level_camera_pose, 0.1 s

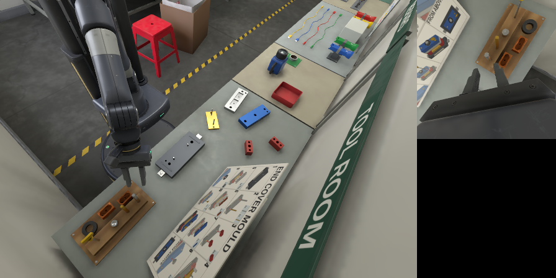R -175 613 205, 6 86 -50, -99 0 -12, 34. Base. Camera 721, 8 85 52, 100 -9 0
R456653301506586450401500488034 B500500500

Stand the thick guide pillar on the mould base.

R457653300509583445402500483034
